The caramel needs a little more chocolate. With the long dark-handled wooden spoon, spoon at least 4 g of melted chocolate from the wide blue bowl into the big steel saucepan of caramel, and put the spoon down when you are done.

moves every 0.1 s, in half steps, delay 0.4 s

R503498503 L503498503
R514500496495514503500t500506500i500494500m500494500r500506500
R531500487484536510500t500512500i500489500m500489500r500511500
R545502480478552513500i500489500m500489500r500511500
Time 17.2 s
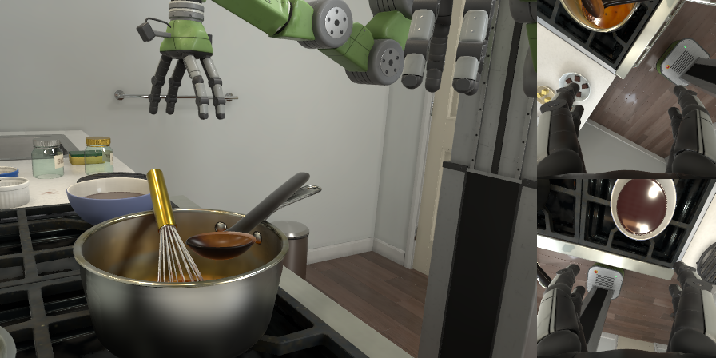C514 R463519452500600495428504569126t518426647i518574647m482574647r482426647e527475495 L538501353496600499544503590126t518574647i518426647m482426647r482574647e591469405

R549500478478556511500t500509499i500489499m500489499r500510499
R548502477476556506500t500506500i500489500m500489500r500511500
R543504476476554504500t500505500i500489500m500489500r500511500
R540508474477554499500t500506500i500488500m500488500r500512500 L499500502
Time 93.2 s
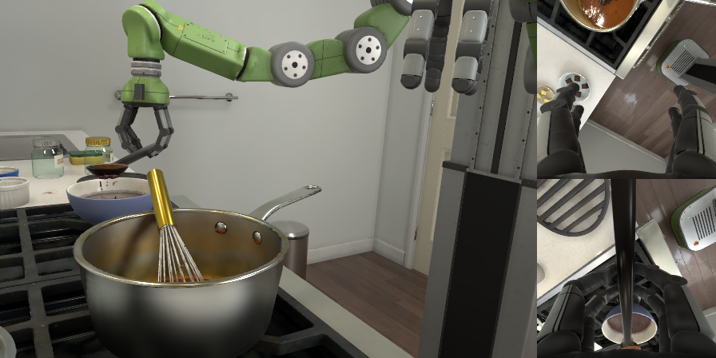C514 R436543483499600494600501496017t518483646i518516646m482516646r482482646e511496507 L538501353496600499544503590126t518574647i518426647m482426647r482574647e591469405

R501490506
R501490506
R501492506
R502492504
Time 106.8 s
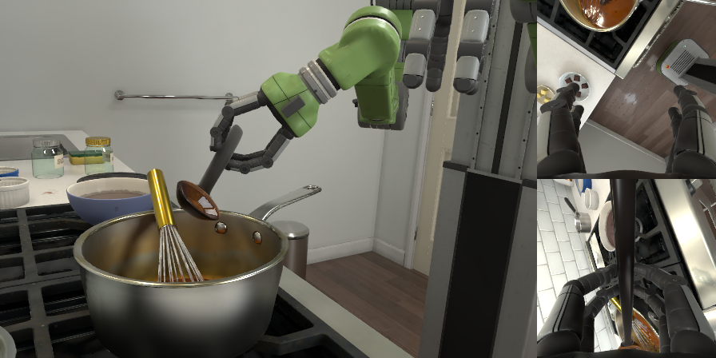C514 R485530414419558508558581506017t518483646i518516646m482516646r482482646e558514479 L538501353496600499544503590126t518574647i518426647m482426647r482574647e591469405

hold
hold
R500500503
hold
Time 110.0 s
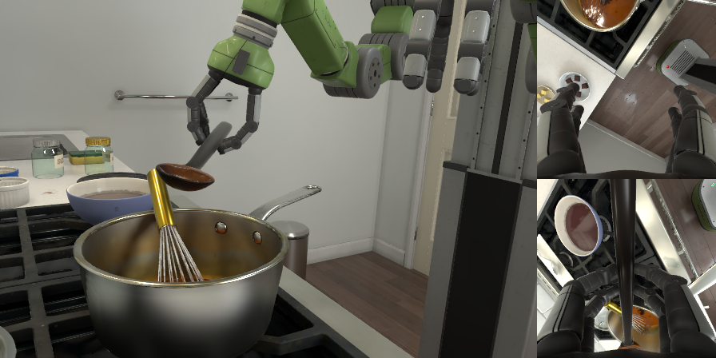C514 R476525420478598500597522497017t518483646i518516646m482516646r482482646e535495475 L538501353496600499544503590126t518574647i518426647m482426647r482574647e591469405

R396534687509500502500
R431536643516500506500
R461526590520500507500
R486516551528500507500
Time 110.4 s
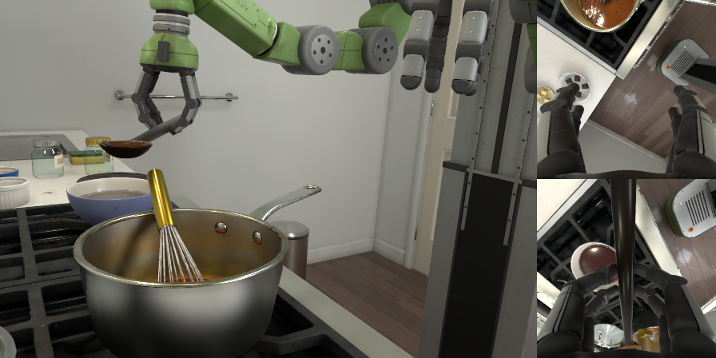C514 R453525449496600498600504496017t518483646i518516646m482516646r482482646e520489487 L538501353496600499544503590126t518574647i518426647m482426647r482574647e591469405

R497508531530500507500
R504504514530498507500
R504500501530496507500
R502498491531496510500
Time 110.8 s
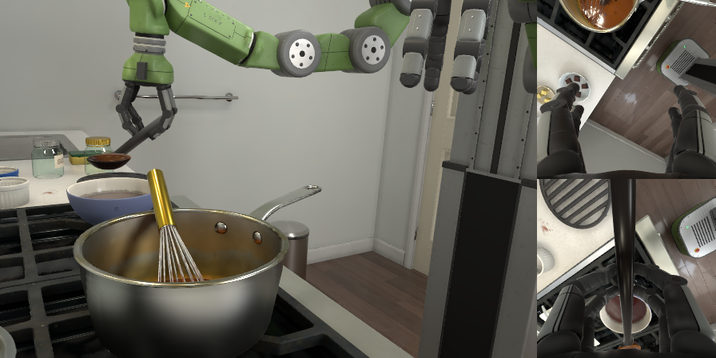C514 R439532476494599508600507497017t518483646i518516646m482516646r482482646e513490499 L538501354496600499544503590126t518574647i518426647m482426647r482574647e591469405

R502496486529496512500
R501498483524496509500
R501498483520498507500
R502502486519498503500
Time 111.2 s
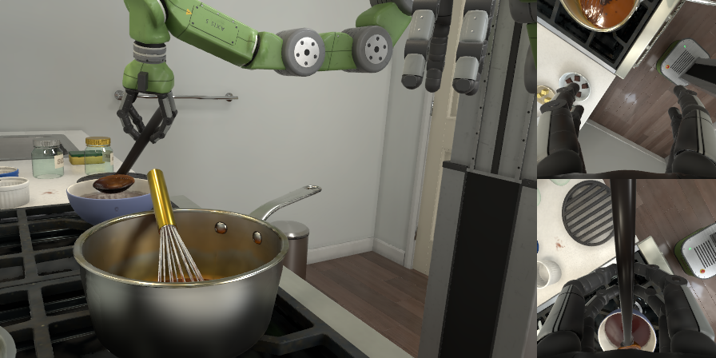C514 R439533479489595530599512500017t518483646i518516646m482516646r482482646e514490495 L538501353496600499544503590126t518574647i518426647m482426647r482574647e591469405

R503502487516498500500
R502502488511500499500
R501500493508500499500
R503498497506500499500
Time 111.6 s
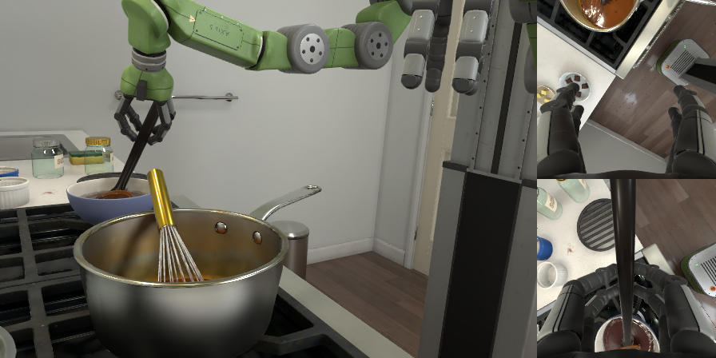C514 R439533475483587547598517505017t518483646i518516646m482516646r482482646e515488487 L538501353496600499544503590126t518574647i518426647m482426647r482574647e591469405

R504498501t501517492i499477489m499476489r499523490
hold
hold
hold
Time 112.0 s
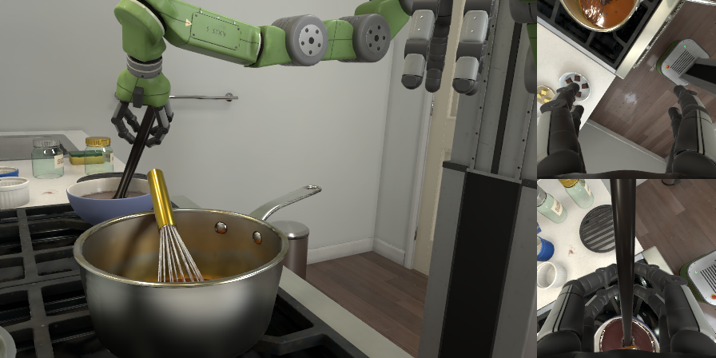C514 R438533473483584552599516506017t518483646i518516646m482516646r482482646e514485484 L538501353496600499544503590126t518574647i518426647m482426647r482574647e591469405

hold
hold
R504500501
hold
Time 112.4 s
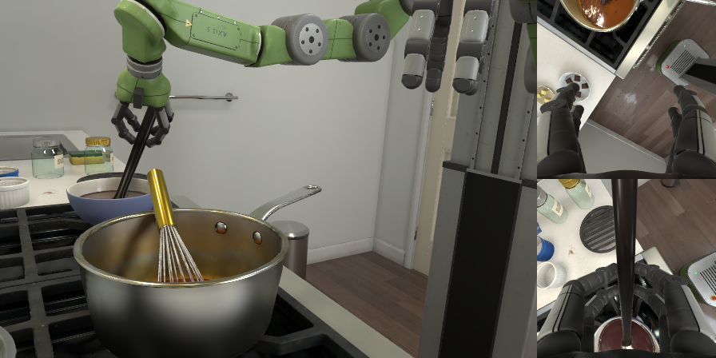C514 R438533473483583553599515506017t519483646i518516646m482516646r482482646e514485483 L538501353496600499544503590126t518574647i518426647m482426647r482574647e591469405

hold
hold
R503502503494502498500
R503506500488502498500
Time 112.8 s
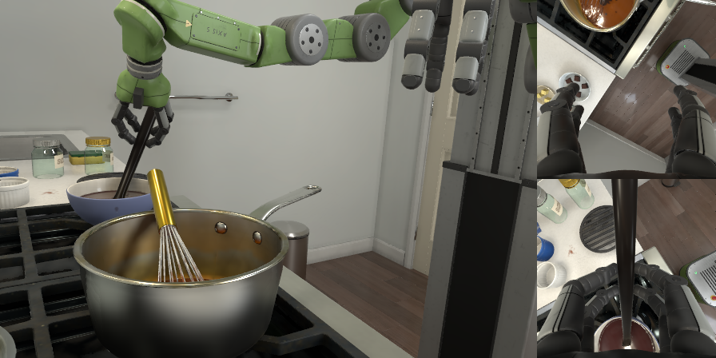C514 R439534473484583553599515506017t519483646i518516646m482516646r482482646e514485483 L538501353496600499544503590126t518574647i518426647m482426647r482574647e591469405

R503510503483502496500
R505514509478504495500
R503516518474504494500
R503518521471504494500
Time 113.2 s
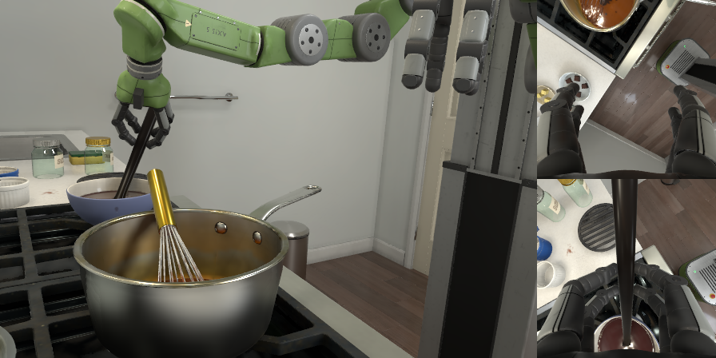C514 R439535473485585550599515505017t519483646i518516646m482516646r482482646e513485484 L538501353496600499544503590126t518574647i518426647m482426647r482574647e591469405

R505520525465504495500
R505522525461504494500
R505526522457502493500
R503526518457502493500
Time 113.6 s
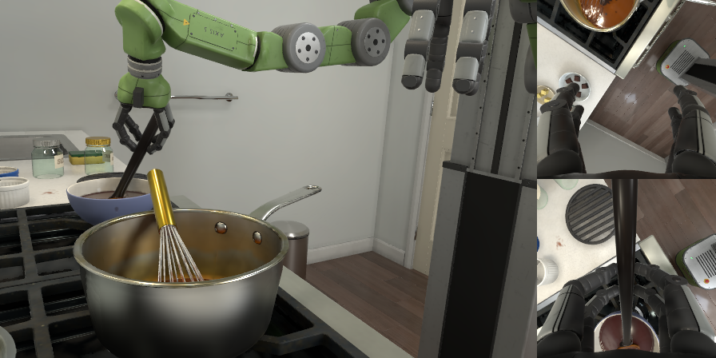C514 R439538474489592537599512501016t519483646i518516646m482516646r482482646e513488488 L538501353496600499544503590126t518574647i518426647m482426647r482574647e591469405

R502516517467500493500
R496498517478500495500
R491488521488500495500
R485484527493500496500
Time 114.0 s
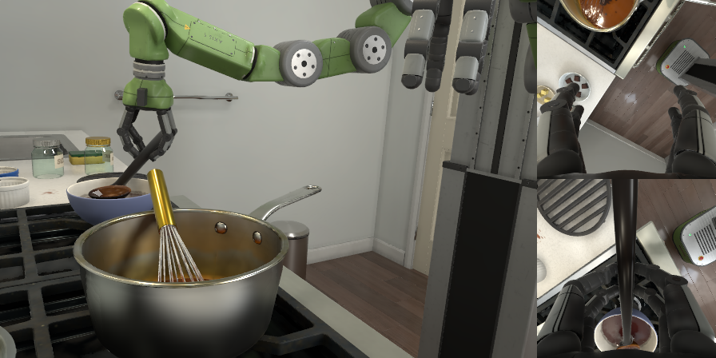C514 R439543478494599510600506496016t519484646i518516646m482516646r482482646e514495498 L538501353496600499544503590126t518574647i518426647m482426647r482574647e591469405

R485484527495500496500
R488484524496500499500
R494486516
R497486513
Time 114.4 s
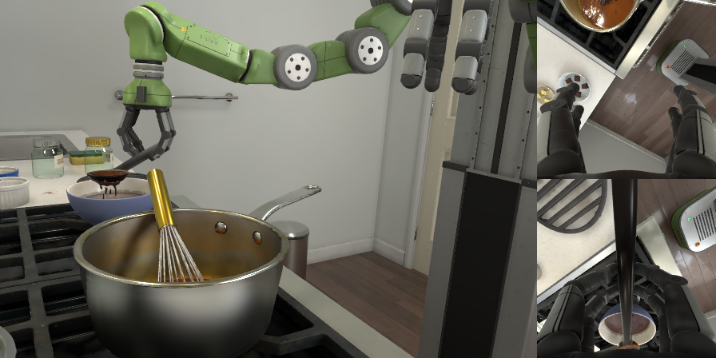C514 R438544481498600496600502496016t519484646i518516646m482516646r482482646e512497505 L538501353496600499544503590126t518574647i518426647m482426647r482574647e591469405

R498488509500500500500
R499490507
R501492506
R502492504
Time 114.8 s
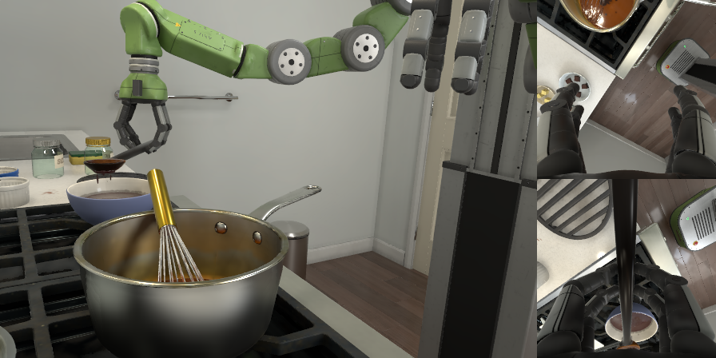C514 R435541485499600493600500496016t519484646i518516646m482516646r482482646e510495508 L538501354496600499544503590126t518574647i518426647m482426647r482574647e591469405

R502492504
R503492505
R503494505
R508492494
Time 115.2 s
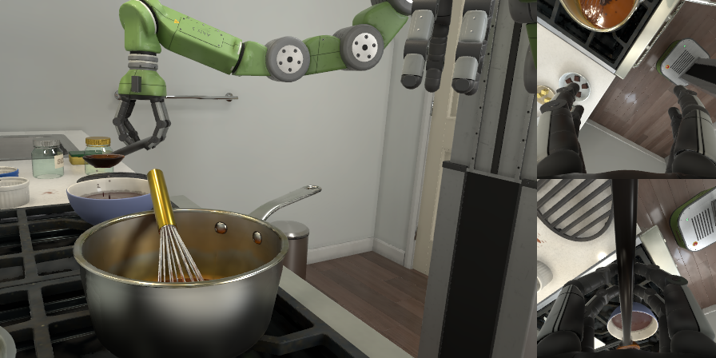C514 R434540486499600493600500496016t519484646i518516646m482516646r482482646e509493508 L538501353496600499544503590126t518574647i518426647m482426647r482574647e591469405

R528472445501500498500
R554448381503500500500
R596430304503500500500
R635430251502500501500
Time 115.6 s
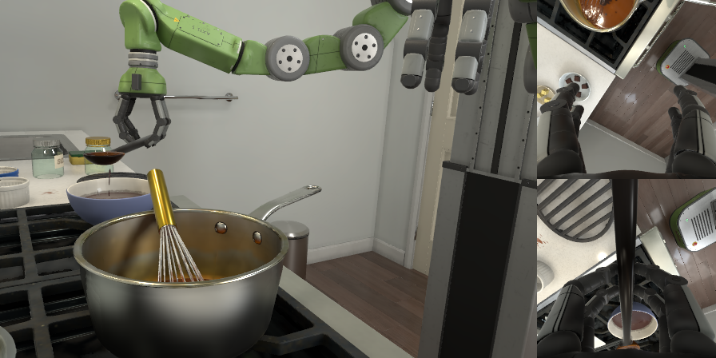C514 R435538486499600493600500496017t519484646i518516646m482516646r482482646e509493508 L538501354496600499544503590126t518574647i518426647m482426647r482574647e591469405

R667460241501498506500
R675496271498498514500e594520391
R648518344503500531500
R606522414507500550500
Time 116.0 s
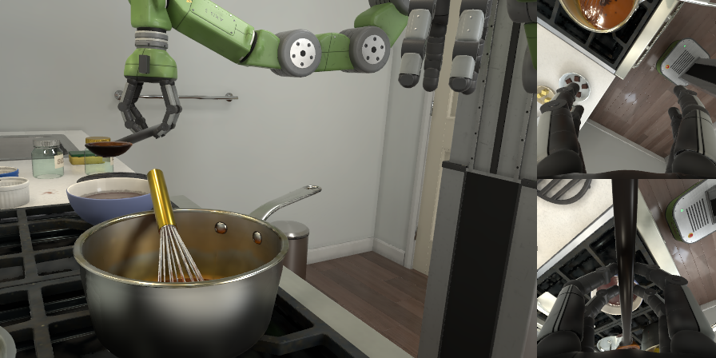C514 R448528458499600495600500496017t519484646i518516646m482516646r482482646e513490497 L538501354496600499544503590126t518574647i518426647m482426647r482574647e591469405

R564520467512498573500
R536516491516498587500t500516493
R523512501517496595500
R514508502517494595500
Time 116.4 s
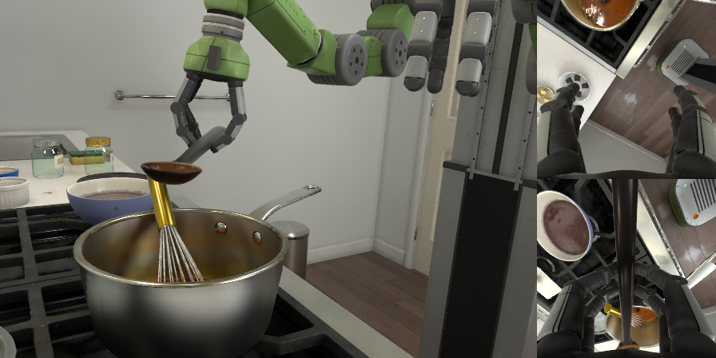C514 R479528417483598498598517496017t519484646i518516646m482516646r482482646e532493476 L539502352496600499544503590126t518574647i518426647m482426647r482574647e591469405

R508504499517492589500
R504498498514492580500
R504498501510492563500
R502500504504494548500
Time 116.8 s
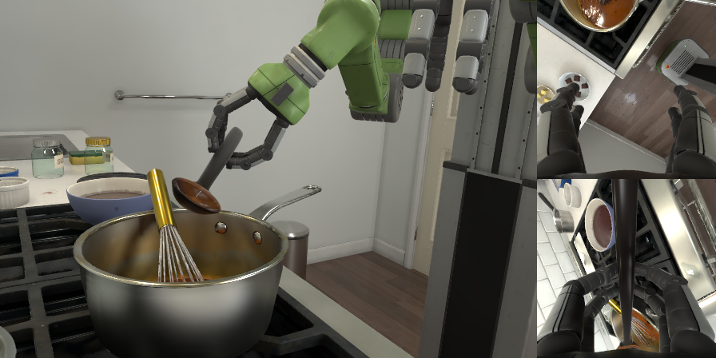C514 R485530415429570507570571503017t519483646i518516646m482516646r482482646e554510477 L538501354496600499544503590126t518574647i518426647m482426647r482574647e591469405

R501502506503496528500
hold
hold
hold
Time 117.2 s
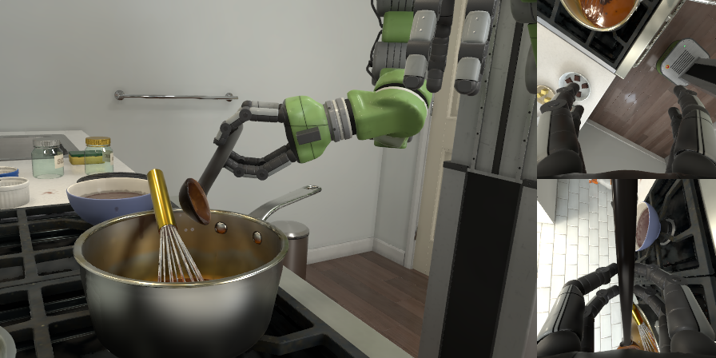C514 R485529414404526506526596513017t519483646i518516646m482516646r482482646e564521484 L538501353496600499544503590126t518574647i518426647m482426647r482574647e591469405

hold
hold
R500498503
hold
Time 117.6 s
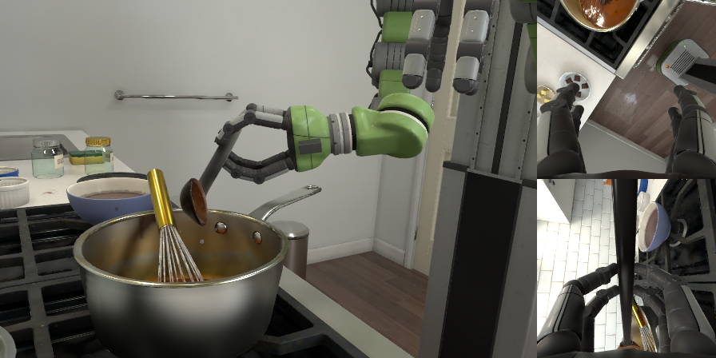C514 R485529414402518506518597514017t519483646i518516646m482516646r482482646e566523486 L538501353496600499544503590126t518574647i518426647m482426647r482574647e591469405

hold
hold
hold
hold
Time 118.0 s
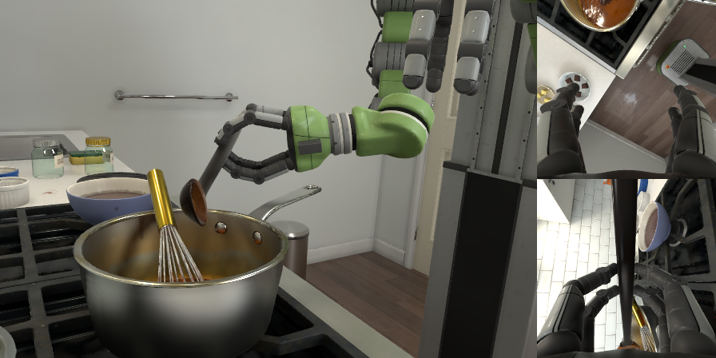C514 R485529414402518506518597514017t519483646i518516646m482516646r482482646e565523486 L538501353496600499544503590126t518574647i518426647m482426647r482574647e591469405

hold
hold
hold
hold
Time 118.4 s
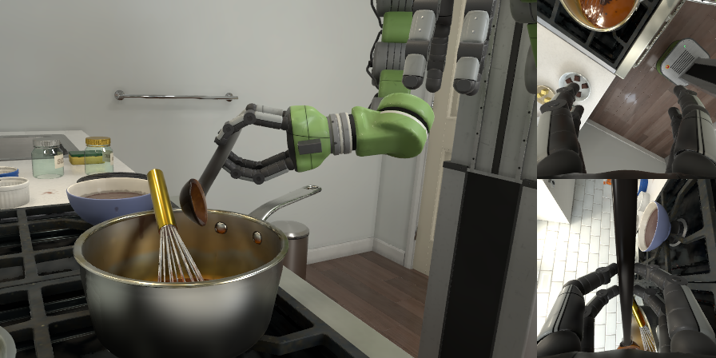C514 R485529414402518506518597514017t519483646i518516646m482516646r482482646e565523486 L538501353496600499544503590126t518574647i518426647m482426647r482574647e591469405

hold
hold
hold
hold
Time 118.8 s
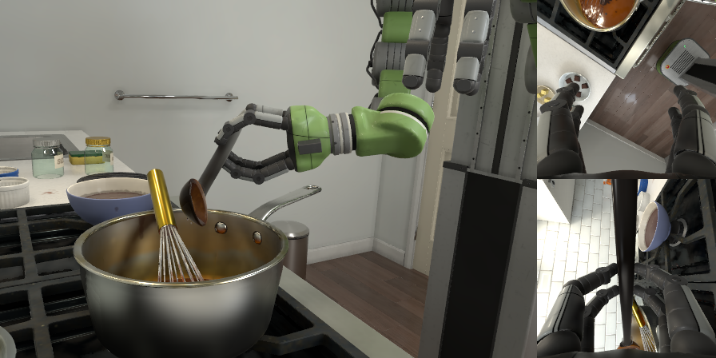C514 R485529414402518506518597514017t519483646i518516646m482516646r482482646e565523486 L538501353496600499544503590126t518574647i518426647m482426647r482574647e591469405

hold
hold
hold
hold
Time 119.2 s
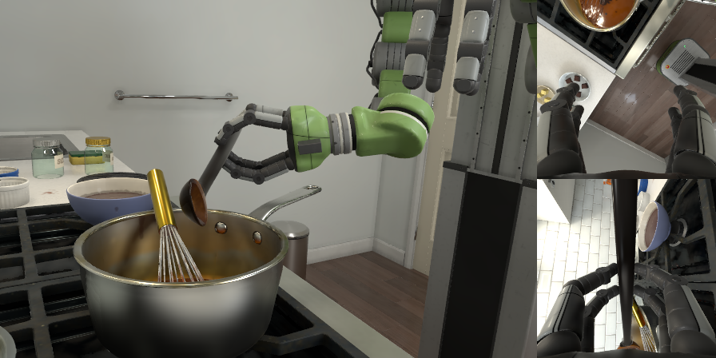C514 R485529414402518506518597514017t519483646i518516646m482516646r482482646e565523486 L538501353496600499544503590126t518574647i518426647m482426647r482574647e591469405

R503498503500500497500
R504494501497502485500
R506490499493506471500
R507486498491508464500
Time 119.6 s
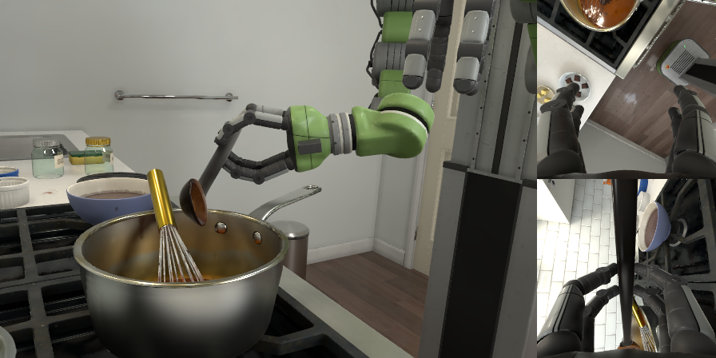C514 R485529414402518506518597514017t519483646i518516646m482516646r482482646e565523486 L538501353496600499544503590126t518574647i518426647m482426647r482574647e591469405

R508488496492508462500
R508490496494508461500
R508492496494508461500
R511494496492508462500
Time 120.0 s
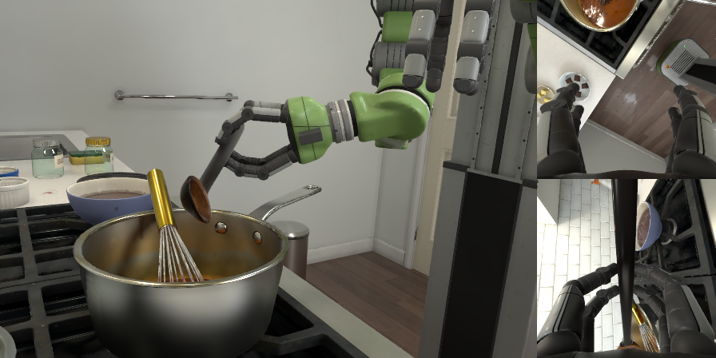C514 R486528414405531507532594511017t519483646i518516646m482516646r482482646e565521484 L538501353496600499544503590126t518574647i518426647m482426647r482574647e591469405

R512496495492508462500
R514498493491508461500
R512498495489508463500
R514498493489508463500
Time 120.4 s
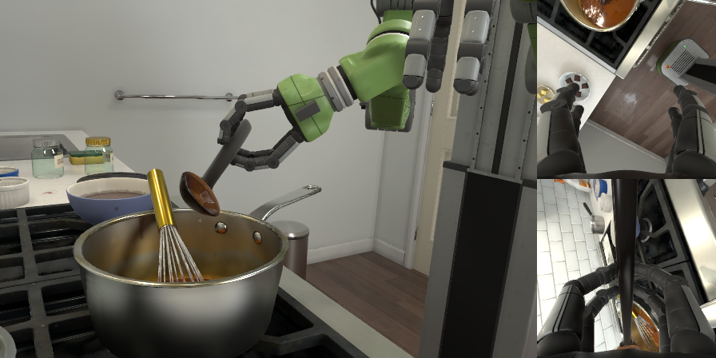C514 R488528412420559511559581503017t519484646i518516646m482516646r482482646e560513477 L538501353496600499544503590126t518574647i518426647m482426647r482574647e591469405

R515500492489508463500
R515502492489508463500
R516502490489508463500
R520502488489510463500
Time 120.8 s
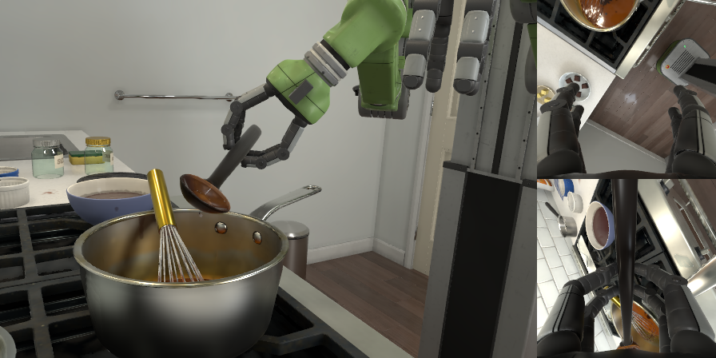C514 R491528410436576510576564496017t519484646i518516646m482516646r482482646e557508473 L538501353496600499544503590126t518574647i518426647m482426647r482574647e591469405

R522506487489510463500
R526510485488510464500
R527514483487510466500
R527518483487512466500
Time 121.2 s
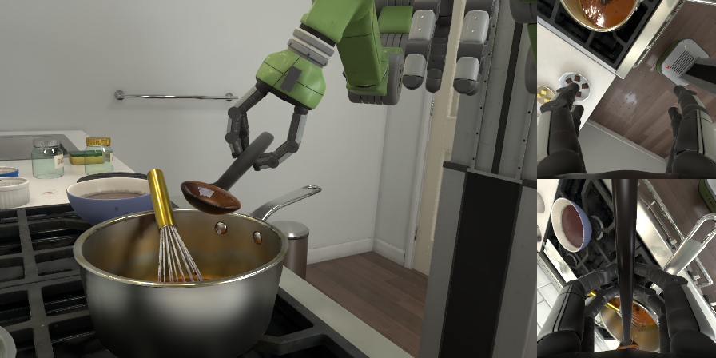C514 R495529407459591508590541487017t519484646i518516646m482516646r482482646e551501469 L538501353496600499544503590126t518574647i518426647m482426647r482574647e591469405

R524520484487512469500
R520518488489508478500
R514516493493504486500
R508514499495502493500
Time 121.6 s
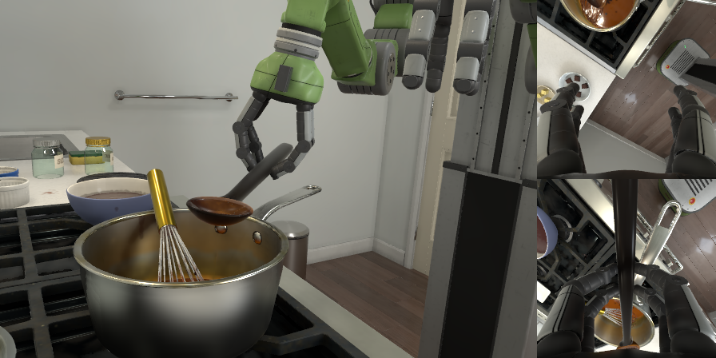C514 R501533403484599503596516478017t519484646i518516646m482516646r482482646e546497467 L538501353496600499544503590126t518574647i518426647m482426647r482574647e591469405

R504512501t499515494i501476489m501476488r501523490
R502512504
R502510504
R501512506
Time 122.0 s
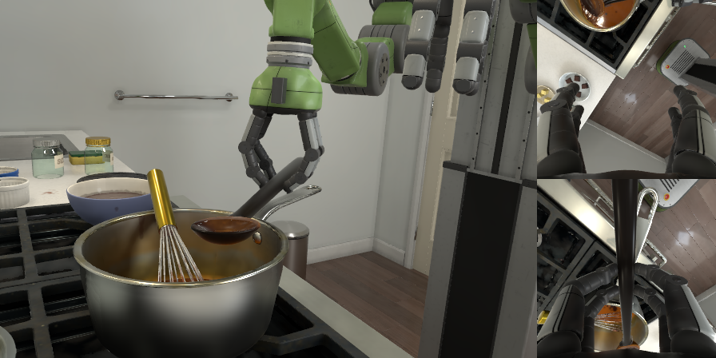C514 R505537400499600498596501472017t519484646i518516646m482516646r482482646e542497466 L538501353496600499544503590126t518574647i518426647m482426647r482574647e591469405

R500512503
R500506503
hold
Rt500516493i501477490m501476489r501523490
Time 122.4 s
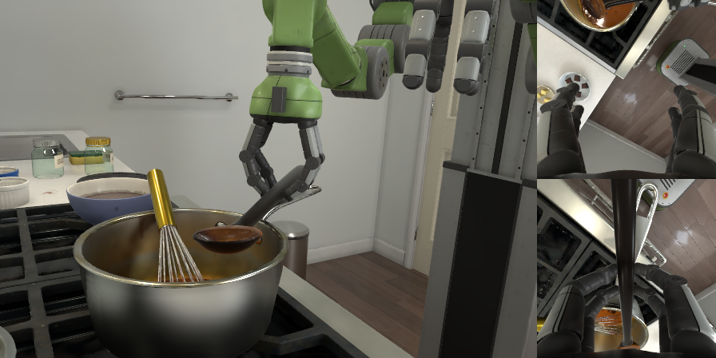C514 R505540400499600497596500472017t518483646i518516646m482516646r482482646e542499467 L538501353496600499544503590126t518574647i518426647m482426647r482574647e591469405

hold
hold
R500498503
hold
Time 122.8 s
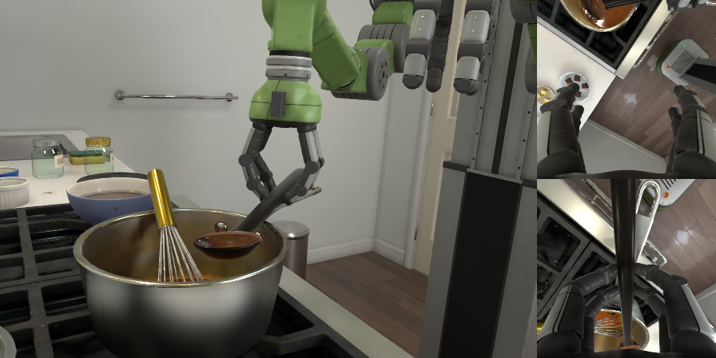C514 R505541400499600497596500472017t518483646i518516646m482516646r482482646e542499467 L538501353496600499544503590126t518574647i518426647m482426647r482574647e591469405

hold
hold
R502498504
hold
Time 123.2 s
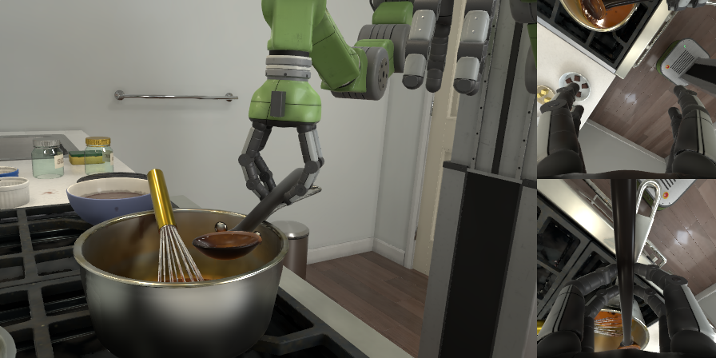C514 R505541400499600497596500472017t518483646i518516646m482516646r482482646e542499467 L538501353496600499544503590126t518574647i518426647m482426647r482574647e591469405

hold
hold
Rt500511496i501483494m501483493r501517494
Rt500503499i500495499m500495499r500505499
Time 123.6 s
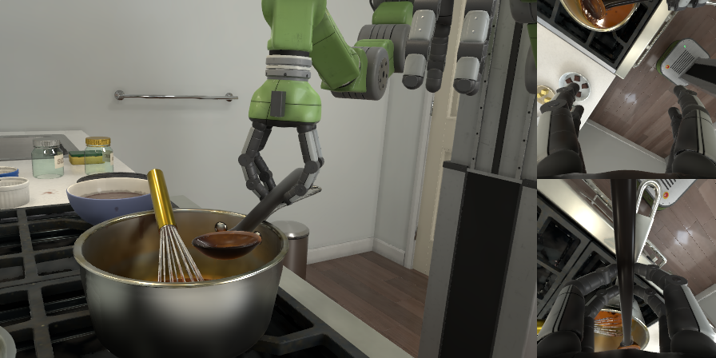C514 R505541400499600497596500472017t518483646i518516646m482516646r482482646e542499467 L538501353496600499544503590126t518574647i518426647m482426647r482574647e591469405

Rt500499500i500501500m500501500r500499500
Rt500499500i500501500m500501500
Rt500499500i500502500m500502500r500499500
Rt500498500i500502500m500502500r500498500
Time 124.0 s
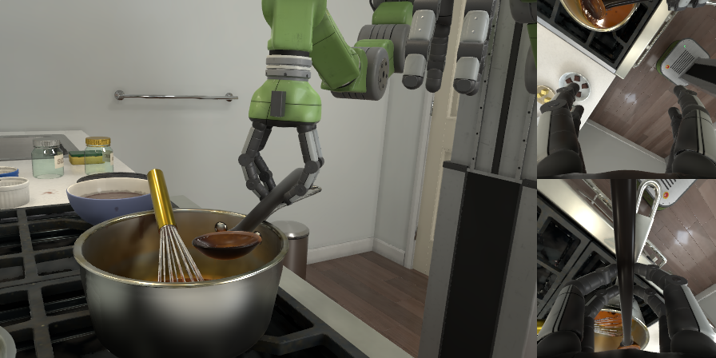C514 R505541400499600497596500472017t518483646i518516646m482516646r482482646e542499467 L538501353496600499544503590126t518574647i518426647m482426647r482574647e591469405

Rt500494500i500508500m500508500r500494500
Rt500488500i500513500m500512500r500488500
Rt500484500i500517500m500517500r500484500
Rt500482500i500519500m500518500r500482500
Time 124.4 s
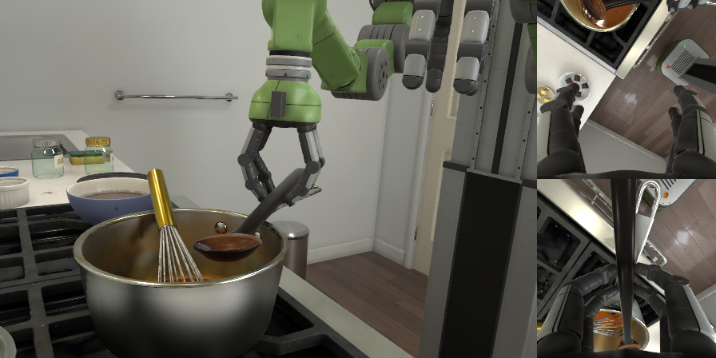C514 R505541400499600497596500472022t518480646i518518647m482519647r482480647e542499467 L538501353496600499544503590126t518574647i518426647m482426647r482574647e591469405

Rm500514500
hold
hold
hold
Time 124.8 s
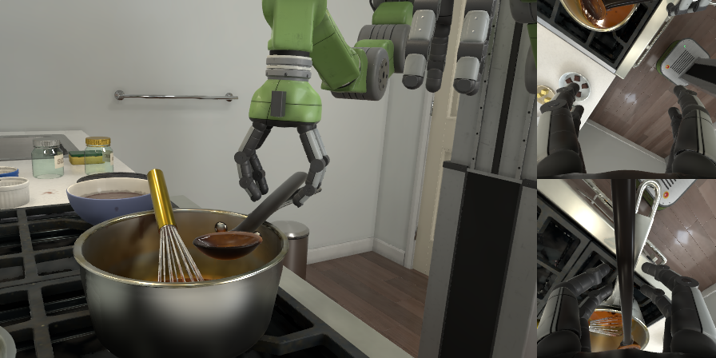C514 R505541400499600497596500472049t518467647i518532647m482532647r482467647e542499467 L538501353496600499544503590126t518574647i518426647m482426647r482574647e591469405

hold
hold
hold
hold
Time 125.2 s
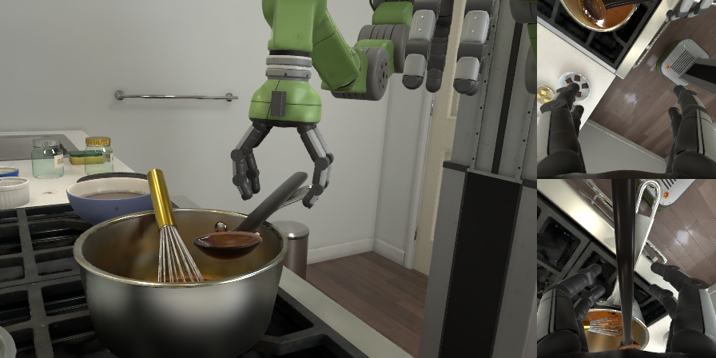C514 R505541400499600497596500472069t518457647i518542647m482543647r482458647e542499467 L538501353496600499544503590126t518574647i518426647m482426647r482574647e591469405

hold
R502494504
R502488504
R502482504
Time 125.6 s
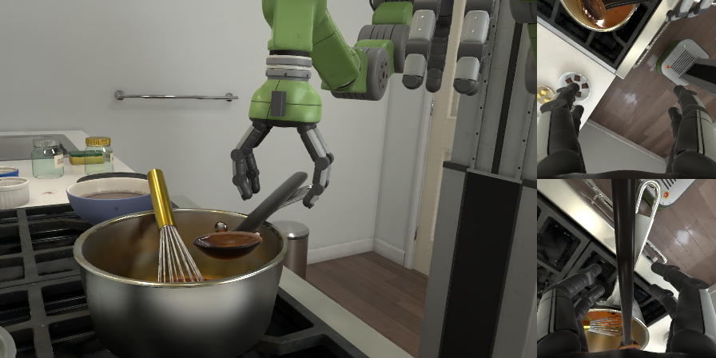C514 R505541400499600497596500472069t518457647i518543647m482543647r482457647e542499467 L538501353496600499544503590126t518574647i518426647m482426647r482574647e591469405

R502476504
R502472507
R504468508496500502500
R506466515487500503500
